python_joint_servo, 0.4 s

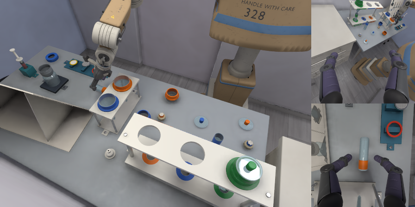R joints 95 57 -121 61 -74 -9 -75, 369 -656 63, -7 -42 -90, -99 16 0, 55, tips 0 -36 146, 0 36 147. L joints 40 135 -42 131 -7 51 -152, 272 337 359, 40 -68 -61, -63 -69 36, 126, tips 0 75 146, 0 -74 147. Torso joints 641. Base. Camera 859 -237 688, -57 -17 -80, -27 96 -2
right.servo_j([1.660, 0.988, -2.119, 1.061, -1.287, -0.160, -1.302])
right.gripper.move(0.055)
right.move_thumb(0.000, -0.036, 0.146)
right.move_index(0.000, 0.036, 0.147)
left.servo_j([0.696, 2.352, -0.735, 2.293, -0.128, 0.882, -2.661])
left.gripper.move(0.126)
left.move_thumb(0.000, 0.075, 0.146)
left.move_index(0.000, -0.074, 0.147)
torso.move(0.641)
base.move(0.000, 0.000, 0.000)

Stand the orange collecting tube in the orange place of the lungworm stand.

right.servo_j([1.549, 0.957, -2.124, 0.970, -1.188, -0.129, -1.319])
right.gripper.move(0.039)
right.move_thumb(0.000, -0.027, 0.146)
right.move_index(0.000, 0.027, 0.147)
